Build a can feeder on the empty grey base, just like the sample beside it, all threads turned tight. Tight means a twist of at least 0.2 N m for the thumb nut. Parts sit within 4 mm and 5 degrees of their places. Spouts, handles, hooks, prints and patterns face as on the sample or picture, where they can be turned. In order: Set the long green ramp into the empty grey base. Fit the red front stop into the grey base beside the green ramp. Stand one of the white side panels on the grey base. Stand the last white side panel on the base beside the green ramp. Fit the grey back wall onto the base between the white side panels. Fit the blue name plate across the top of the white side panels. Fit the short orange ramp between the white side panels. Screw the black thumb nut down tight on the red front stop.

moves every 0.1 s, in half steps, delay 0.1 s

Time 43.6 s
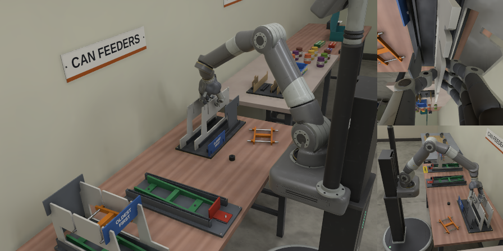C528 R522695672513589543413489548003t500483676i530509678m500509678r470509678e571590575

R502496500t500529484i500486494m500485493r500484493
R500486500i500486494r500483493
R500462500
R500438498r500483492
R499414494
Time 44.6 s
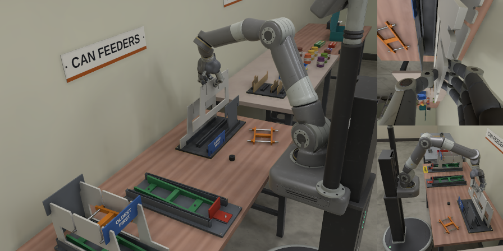C528 R521665669512589544412489546000t500486675i530509677m500509678r470508678e577584567

R485408464500490500500
R483412454500488500500
R479420445500484500500
R476428435500482498500
R470440426500480498500
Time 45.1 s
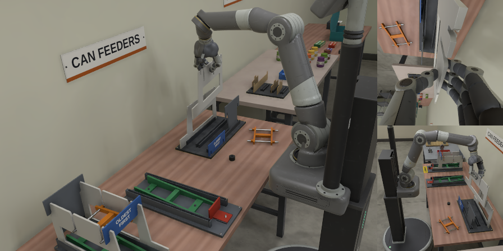C528 R516641657506589545407489534000t500486675i530509677m500509678r470508678e581579557

R466454419498476500500
R465466411498474500500
R464476407500474500500
R462488405498474500500
R462498405498472498500
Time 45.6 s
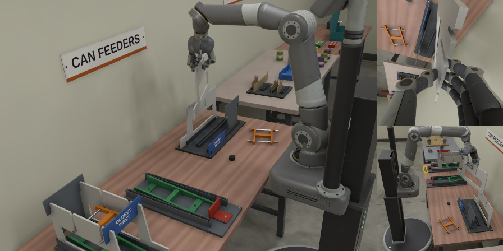C528 R506632633495589544401489512000t500486675i530509678m500509678r470508678e588575545

R464506405498472498500
R464510405498472500500
R464516405498472500500
R462518405498472500500
R462522405498472500500
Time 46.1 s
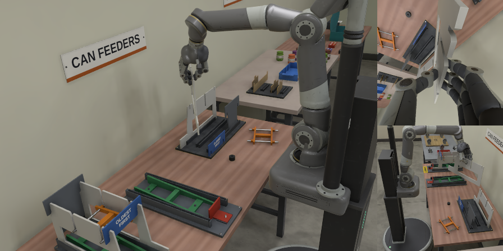C528 R495635607484590541402490485000t500486675i530509678m500509678r470508678e594573535

R462522405500472500500
R464522407500472500500
R462524407498472500500
R462524407498472498500
R462524407498472498500
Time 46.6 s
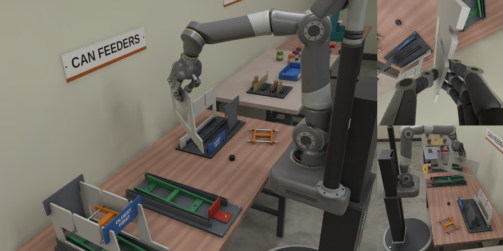C528 R484643581474590535409490459000t500486675i530510678m500509678r470508678e597572530

R462524405498472500500
R464524407498472500500t500527486i500485493r500483492
R464524407498472500500
R462522407498472500500
R462522407498472500500
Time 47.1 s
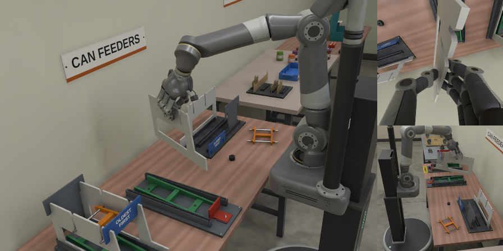C528 R473650555467591526423490437000t500486675i530509678m500509678r470508678e594572530

R463524409500472500500
R465530411500474500500
R466536415498474500500
R469544424498478498500
R474554436498480500500e457512518
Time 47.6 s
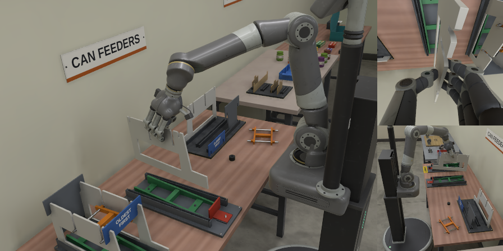C528 R462659530462591516442490419000t500486675i530509678m500509678r470508678e585574532

R481566451498484500500
R488572468500490500500
R492566481500494500500
R496554491
R502532498498498502500
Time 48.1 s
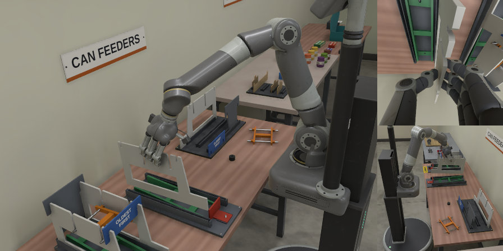C528 R457678519462592512450491414000t500485675i530509677m500509678r470508678e573577536

R504512499
R502500500
hold
hold
hold
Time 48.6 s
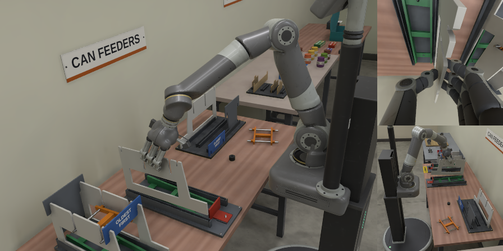C528 R457682519461591511451490413000t500485675i530509678m500509678r470508678e571578537

hold
hold
R502500500
R502504500
R502512502502498498500
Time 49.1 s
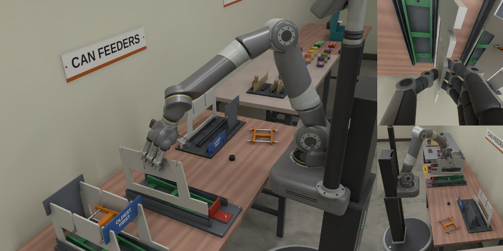C528 R458682519461591511451490413000t500485675i530509678m500509678r470508678e571578537

R502518502
R500522502502498500500
R500520502
R498516502
R495512505
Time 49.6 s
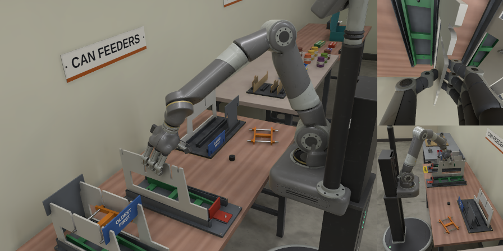C528 R458687519461591512453491412000t500485675i530510678m500509678r470507677e569579537

hold
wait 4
R497510507
R497506507
R497500505
R496494503
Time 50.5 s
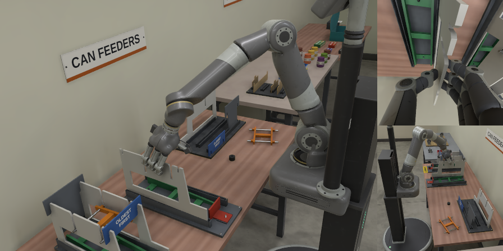C528 R458687519460591512453491412000t500486675i530510678m500509678r470507677e569579537

R498488502
R502486502498498498500
R504486499
R502488498
hold
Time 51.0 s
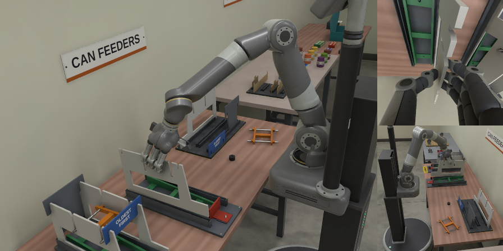C528 R458685519461591511453491412000t500485675i530510678m500509678r470508677e570578537

hold
hold
R502496502
hold
R502500502
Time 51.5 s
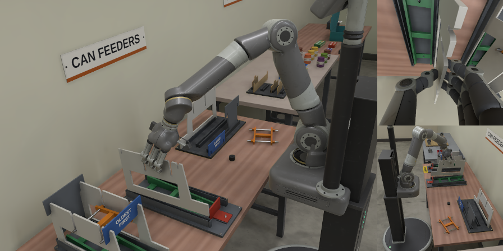C528 R458684519461592511453491412000t500485675i530510678m500509678r470508677e570578537

R502502500
R500508500
R500510502
R498514502498500498500t500526486i500484492r500483491
R499514504498498498500
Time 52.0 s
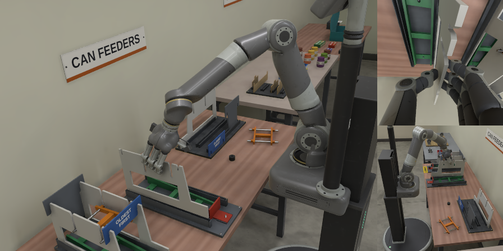C528 R458686519461591511453491412000t500485675i530510678m500509678r470508677e570579537

R497510505
R498512502
hold
R499512504
hold
hold
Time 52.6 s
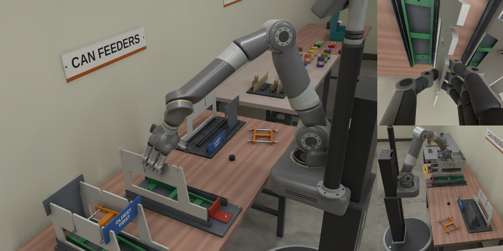C528 R458687519460591510454490412000t500486675i530510678m500509677r470507676e569579537

hold
hold
Rt500526487i500482491m500486494r500484493
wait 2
R500508502
R500506502
R500500502
R502494502
R502488500
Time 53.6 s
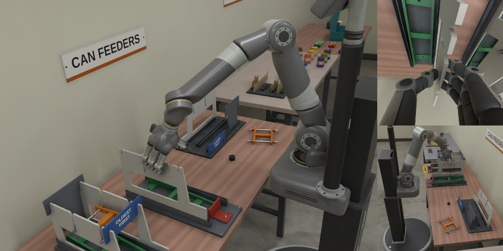C528 R458687520461591510454490412000t500485675i530510678m500509678r470507677e569579537

R504482497
R504484497
R502490500
R500494500
hold
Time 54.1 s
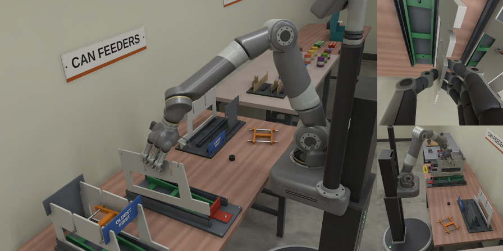C528 R458684519462592510454490412000t500485675i530509677m500509678r470508677e571578537

hold
hold
R502500502
R502502500
R500506500500502500500
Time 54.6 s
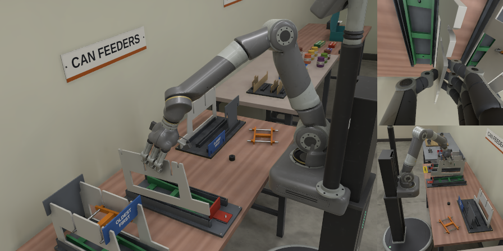C528 R458684519462592510454490412000t500485675i530509677m500509678r470508677e571578537

R500510500502502500500
R498514500
R498512500
R498506502
R500502502
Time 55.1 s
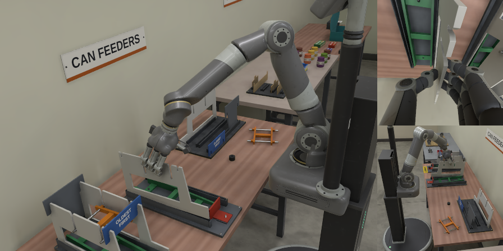C528 R457688519462592511453491412000t500485675i530509677m500509678r470508677e568579537

hold
hold
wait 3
R502500502
R504506499502500502500
R506512497503500504500
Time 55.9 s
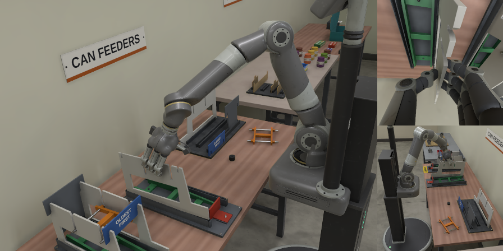C528 R457689520462592511453491412000t500485675i530510677m500509678r470508677e568580538

R507514495503500506500
R509514496
R508514499503500504500
R506514499
R504510497
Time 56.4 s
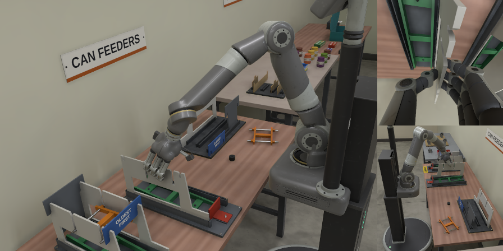C528 R459694519459590513453491412000t500485675i530509677m500509678r470508677e568579536

R502504500
R502502502
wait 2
Rt500514494i500491496m500493497r500491496
Rt500499500i500499500m500499500r500499500
R500496500t500499500i500501500m500501500r500501500
R500488500t500498500i500503500m500503500r500503500
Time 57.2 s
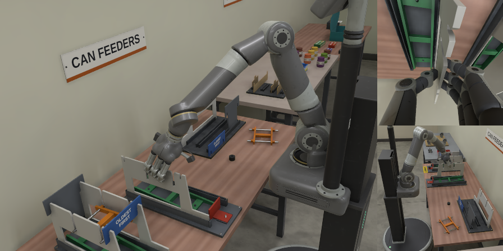C528 R459695519458590513453491412002t500484675i530510678m500509678r470508678e567579536

R500466502t500497500i500504500m500504500r500504500
R503442504t500492500i500509500m500510500r500511500
R504422509500504500500t500488500i500513500m500514500r500515500
R506412519500508500500t500492500
R508412533500510500500
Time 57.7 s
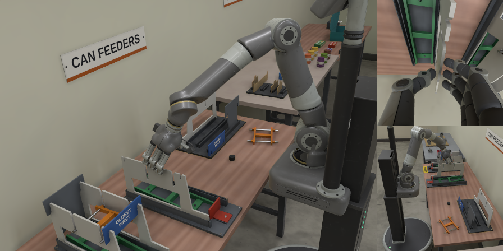C528 R460683520458590514452491413020t500476676i530519678m500519678r470519678e574577535

R514420550500514500500
R519436568500520500500
R521452581500524500500
R526470593500526500500
R527486599500528500500
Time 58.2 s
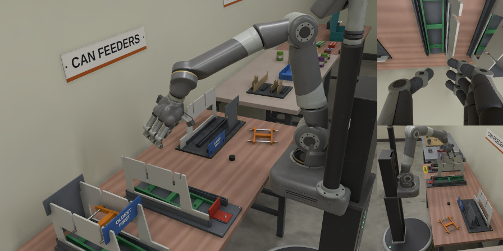C528 R464663535460590520439491421030t500472676i530526678m500526678r470526678e586574532

R527498601502530500500
R528504603502530500500
R528508603500530500500
R529508602500530500500
R529508602502530500500
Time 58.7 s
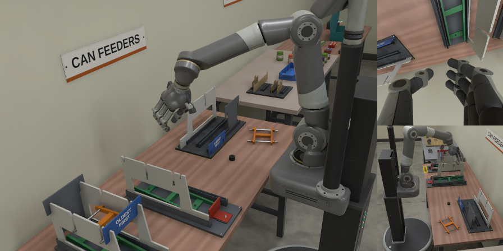C528 R471662560466590529422491438030t500472676i530526678m500526678r470526678e589573533

R527508601502530500500
R528508603500530500500
R528508603500530500500
R528506603502530500500
R527508601502530500500
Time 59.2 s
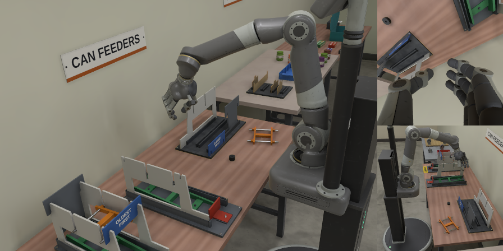C528 R480664592477590538406490466030t500472676i530526678m500526678r470526678e587574538

R528508603500530500500
R528508603500530500500
R528508603502530502500
R527508601502530502500
R528508603502530500500
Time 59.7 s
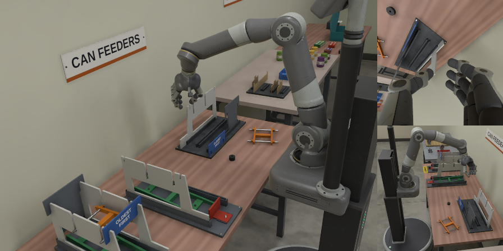C528 R488667621489590543401490495030t500472676i530526678m500526678r470526678e580577547

R528508603502530500500
R528508603502530500500
R528508603500528500500e474528556
R528508603500528502500
R528508605502530502500
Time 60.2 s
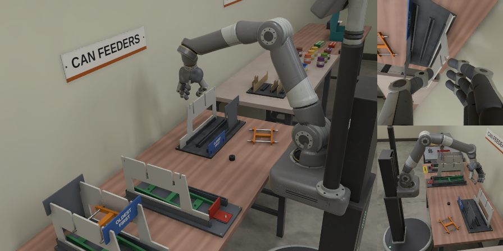C528 R497669649502590544403491523030t500472676i530526678m500526678r470526678e572583561

R524514597502528500500
R523520587502524500500
R519528570502518500500
R512532544502512502500
R506524521502506502500
